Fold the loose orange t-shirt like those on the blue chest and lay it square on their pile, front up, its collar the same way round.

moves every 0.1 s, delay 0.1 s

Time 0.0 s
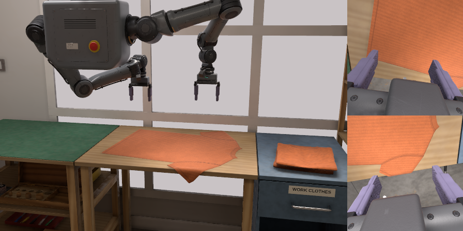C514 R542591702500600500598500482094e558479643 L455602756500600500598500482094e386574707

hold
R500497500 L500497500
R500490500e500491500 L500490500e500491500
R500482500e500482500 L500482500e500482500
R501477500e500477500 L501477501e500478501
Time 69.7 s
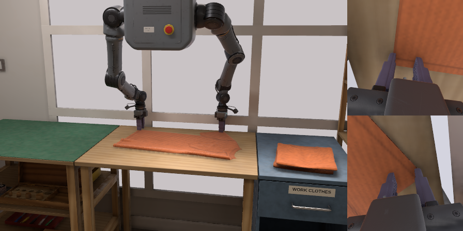C514 R577664816500600500532500595035e585538768 L446665829500600500468500405034e421571753

R500504500 L500504499
R501503500 L500503499
hold
L500501499
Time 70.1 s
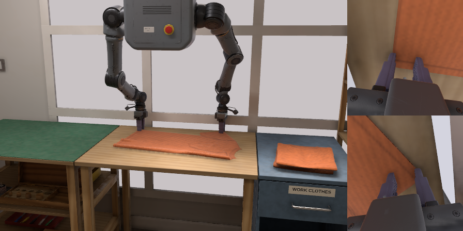C514 R577666816500600500532500595035e583540768 L446666829500600500468500405034e421571753

R500500500
hold
hold
R500501500 L500501500
R500502500 L500502500
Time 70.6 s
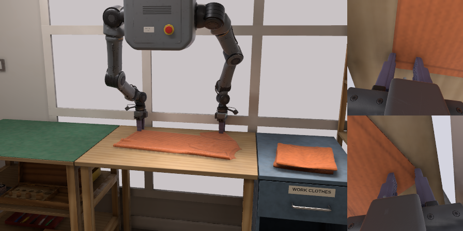C514 R577666816500600500532500595035e583540768 L446666828500600500468500405034e421571753

R500503500 L500503501
R500502500500500500497 L500503500
R500502500500500499509 L500503500
hold
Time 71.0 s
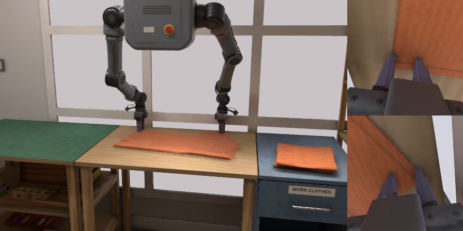C514 R577667816500600500532500595035e582540768 L446667829500600500468500405034e421571754

R500502499500500500500
R500503499500500500492 L500503499501500500494
R500502499500500500504 L500502499
hold
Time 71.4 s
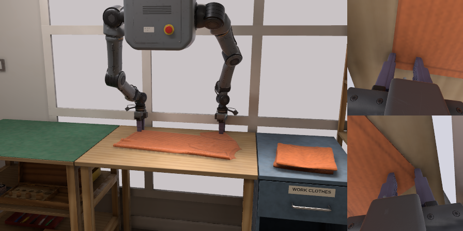C514 R577667817500600500532500595033e582541768 L446667829500600500468500405034e421571754

hold
L500503499
hold
R500502499500500500495 L500503498500500500495
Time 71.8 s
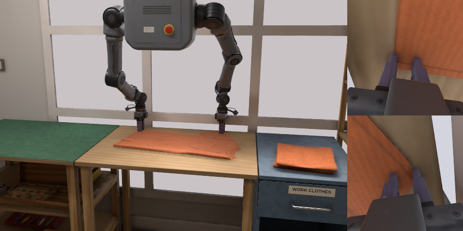C514 R577667817500600500532500595028e582541768 L446667829500600500468500405028e421571754

R499502498
R499502497500500500490 L499503497500500500495
R499503496500500500490 L499503496
R498503495500500500493 L499503495500500499495
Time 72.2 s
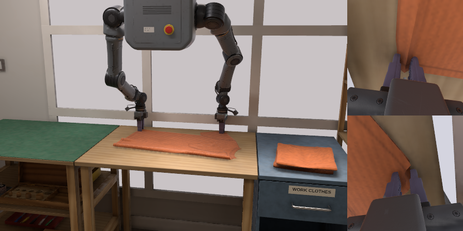C514 R577667816500600501532499595018e582540768 L446667829500600500468500405018e421571753

R498502494 L498503494
R498503494499500500491 L498503494500500500496
R499503495 L498504494
R499503495500500500497 L499504495500500500497
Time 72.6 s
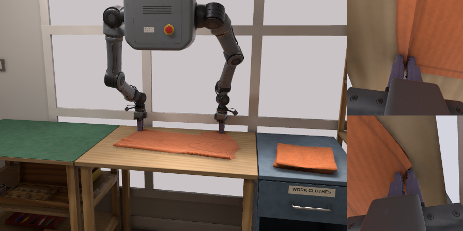C514 R576667815500600500532500595008e583540767 L446667827500600501468501405009e420571752

R499503494 L498504494
R498503494499500500500 L498504494
R498503494 L498504493
R498504494 L498504493
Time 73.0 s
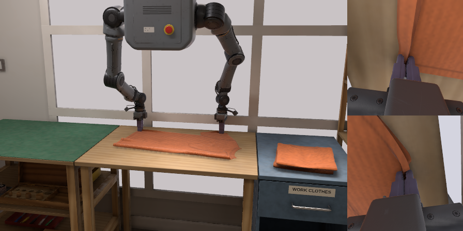C514 R576667815500600501532499595005e585540767 L446667827500600501468501405006e420571751

R498504494 L498504493499500500490
hold
R499503495
hold
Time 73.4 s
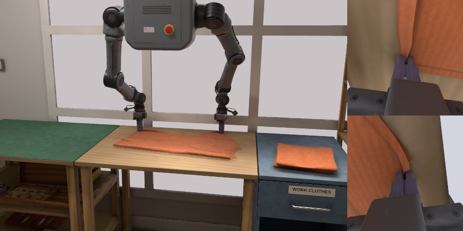C514 R576667814500600501532499595005e585540766 L445667826500600501468501405004e419571750

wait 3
R499502496
R499501495500500500500
R499498494 L499503495500501500500
R498494494501500500500 L499502495
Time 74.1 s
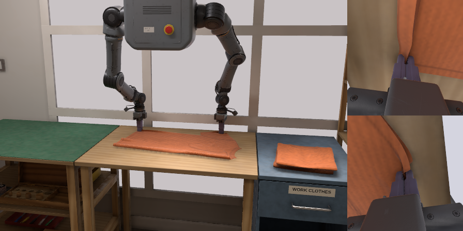C514 R576667813500600501532499595005e586540766 L445667826500600501468501405004e419572750

R497489494 L499500496501500500500
R499487494502500499500 L500498496502500499500
R498485492503500499500 L500497496502500499500
R496483489503500499500 L499495497503500499500
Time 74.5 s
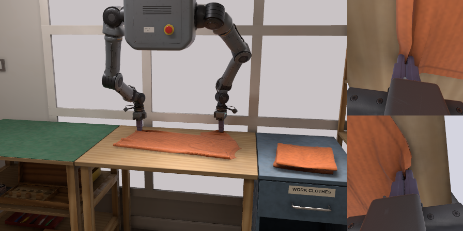C514 R575662810501600503532496595005e593536764 L445666824501600503468503405004e418572747

R496480489503500499500 L499494497503500499500
R495480487503500499500 L498494496503500499500
R495480484503500499500 L498494496504500499500
R494480483503500499500 L498495495504500499500
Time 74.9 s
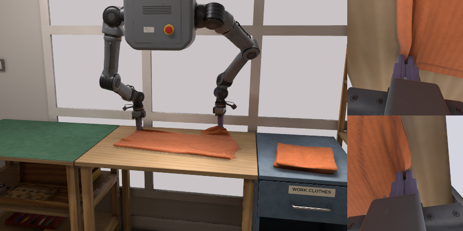C514 R573653805503600508532491594005e603531759 L445664823502600508468508406004e416572743

R494481483503500499500 L498495494503500498500
R493482483504500499500 L498494495504500498500
R493483482505500498500e514490488 L498495495505500498500
R493483480505500498500e514490488 L498495494506500498500
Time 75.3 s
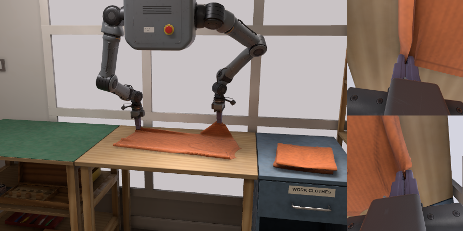C514 R570644797505599515532485594005e612526753 L444661820505599514468515406004e413573736

R492482479506500498495e514492485 L497494494507500498500
R492481476507500498500e513493483 L497493492507500498500
R491482474507500498500 L497494492507500498500
R491483475506500498500 L497494491507500497500
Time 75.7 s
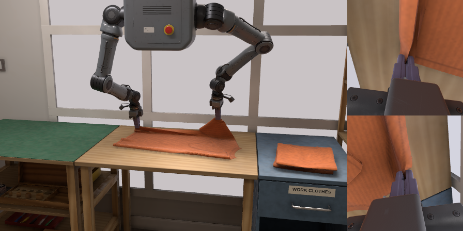C514 R567636787508597524531475592005e618522746 L442658817508597523469525408004e407572728

R491485474506500497500 L497494491507500497500
R490487474507500497500 L496495492507500498500
R490491474507500498500 L497497492507501498500
R490494476507500498500e503499493 L497498492507501497500
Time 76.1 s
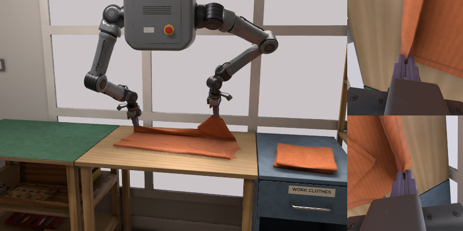C514 R563629775512593534530464588003e622521739 L441656813511594533469535412004e401570720

R491499477506500498500 L498499492506500497500
R492502479506500498500 L497500493506500498500
R493505481506500498500 L497500494505500499500
R494506485505500498500e482515524 L498501495505500499500
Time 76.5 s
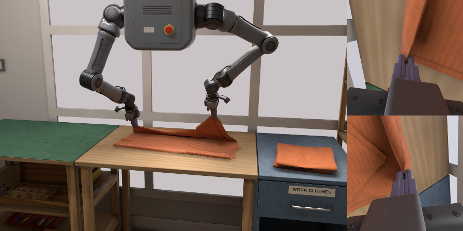C514 R559629764514590541529456585003e621522739 L440655810515590542470544415004e397567714

R495507488505500499500e484527504 L499501496505500498500
R495509484505500499500e483537491 L498502494504500498500
R494512482506500498500e475543490 L497503493504500498500
R493513482506501498500e471543490 L497502495506500498500
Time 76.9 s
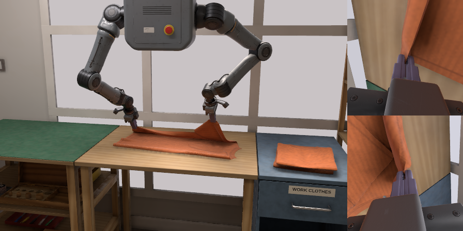C514 R557633757516587547527450582003e615532742 L439656807517586547472550418004e395566710

R493513483506501498500e475538484 L498502495505500499500
R493513486505500498500e488532460 L498503495504500499500
R495512487505500498500e496525443 L498502496505500498500
R497513484506500498500e494520439 L498503494505500498500
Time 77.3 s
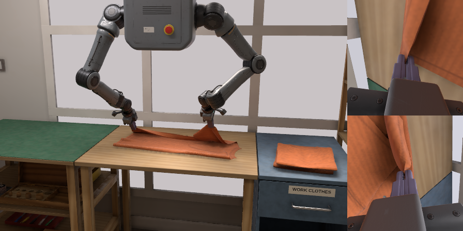C514 R553639750518583553526444578003e606548732 L438657806519582554473557422004e395564707

R495515483507500498500e488518444 L498503494506500498500
R495516482506500498500e485515455 L498503495506500498500
R494515483505500498500e484512466 L498504494505500498500
R495515484505500499500e483511474 L499504495505499498500
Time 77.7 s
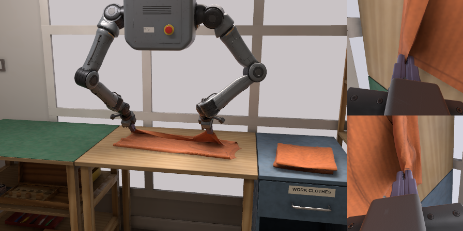C514 R552645742521577560525436573003e601556708 L437659803521577560475564427004e394563704

R494516484505500499500e482510478 L499504495504500499500
R494517484504500499500e481510479 L498505495504500499500
R494517486504500499500e481509479 L498505496505500498500
R495516488504500498500e481507479 L499505496504500498500
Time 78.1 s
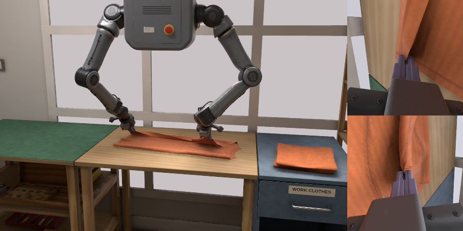C514 R549653735522572565523431568003e594561697 L437661801522573565476569431004e395562702

R496515489503500498500e481505481 L499504497504500499500
R497513491503500499500e484504485 L498504498503500499500
R498511492503500500500e486504488 L499503498503500499500
R498509494502500499500e488503490 L499503498
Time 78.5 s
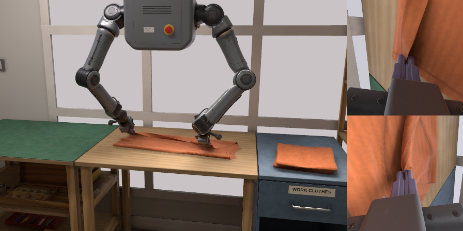C514 R548659731524568569522427565003e586563689 L436662799524569569477573435004e396563701

R498507496501500499500e490503492 L500503498502500499500
R499505498501500500500e493501493
R499503498501500500500e495500494
Re497500496
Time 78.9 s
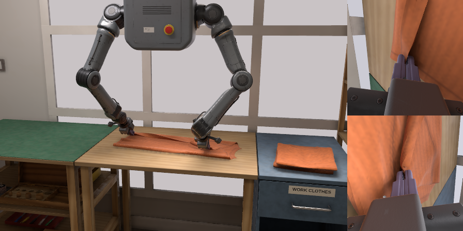C514 R547662729524567570522426563003e582564685 L436663799525567570478574437004e397563701

hold
R501500500
hold
hold
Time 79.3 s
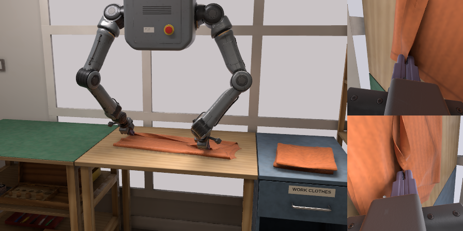C514 R547662729524567571521425563003e581564684 L436663799524567570478574437004e397563701

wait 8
R500500500500500500510 L500501500500500500510
R500500500500500500507 L500501500500500500506
L500500500
hold
hold
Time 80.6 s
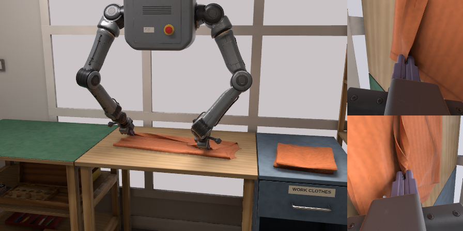C514 R547662729524567571521425563011e581564684 L436664799524567570478574437004e397563701

hold
hold
L500500500500500500496
hold
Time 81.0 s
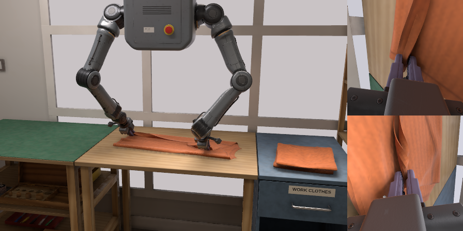C514 R547662729524567571521425563010e581564684 L436664799524567570478574437010e397563701

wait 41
R500499501500500500507 L500499500500500500507
R500498502 L500498501
R501498502500500500513e501498495 L501498502500500500513
R501497502e501497492 L501498503
R501497502500500500520e501497494 L501497502500500500520
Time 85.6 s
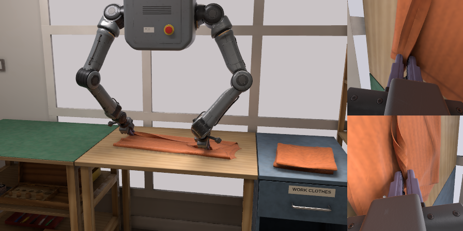C514 R547661730524567571521425563010e581564684 L436663799524567570478574437010e397563701

R501497503e501498496 L501497503
R501497502e502498496 L500498502
R501497502e502498495 L501497502
R500498501e502497494
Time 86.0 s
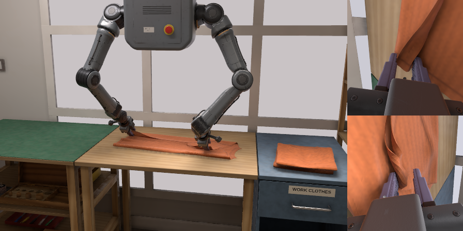C514 R548660730524567571521425563030e582563681 L437662801524567570478574437030e396563702

R499499497498500501500e502497494 L500500499498500501500
R498499494496500501500e505495495 L498500496496500502500
R497499491494500502500 L497500493494500502500
R496498489492500503500 L497499490492500503500
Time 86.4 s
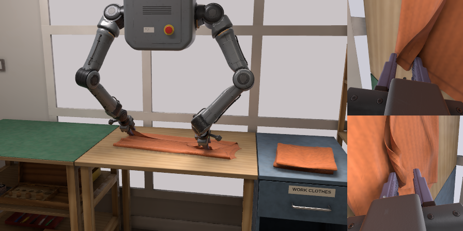C514 R547659730524569569522428565030e583561679 L437661800523569568477572435030e396562701

R496495488491500504500 L497497489491499503500
R497493490490500504503 L497496490490499503500
R498493493490500503500 L497496491490500504500
R498492497490500503504 L497495495490500504503
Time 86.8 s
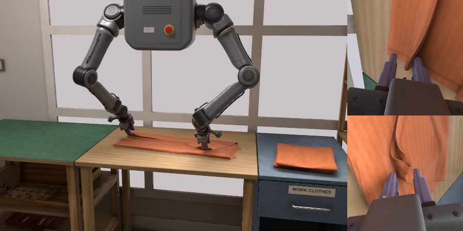C514 R546657724520579558526438575030e590558678 L435660795520579558475561425030e393560700

R499490498490500504500 L498494496490500504500
R500487499490500504500 L499491498490500504505
R500484500490500504500 L500489498490500503500
R500481501490500504504 L500487499490500503500
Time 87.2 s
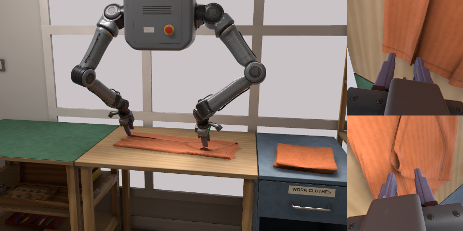C514 R545653723516588545528452583034e597553679 L434657793515588545471547417035e391560701

R501479502490500503500 L500484498490500503500
R501477503490500503500 L500481498490500503504e505503502
R501474505490500504500 L499478498489500504500
R503472506490500504504 L500476498489500504500
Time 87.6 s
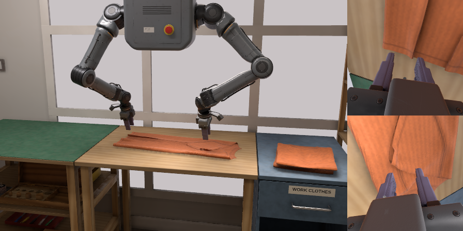C514 R545643724511594531531467589038e606547682 L434650792510594531470533411039e391560702

R502470508490500504500 L500473499490500503500
R501474507491500503500 L500476499492500503504
R502481505494500502500 L500484500494500502500
R500487503496500502500 L500489500495500501500
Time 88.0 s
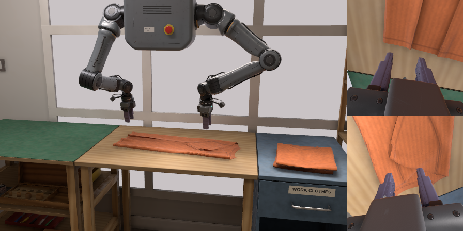C514 R546631727506598517532482593042e615538685 L434639792505598517468518407043e401565703

R499489503497500502500e499493484 L500490499496500501500
R498488505497499502503e490500477 L500490499497500501500
R497488504497499502500e480507469 L500490500497500501500
R504491501497500501500e477508470 L501491500497500501500
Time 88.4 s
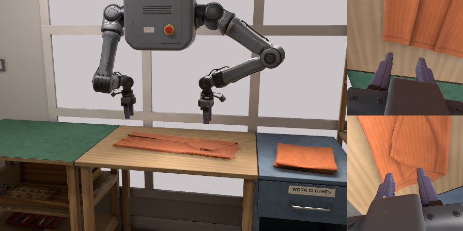C514 R546625729503599512532488594042e614535678 L434634791504599511468512406043e417569703

R506496499e486504483 L501496499498500501500e519501500
R503499500499500499503e495501495 Le505498493
Re499501499 L499500500e502497490
Le501497490
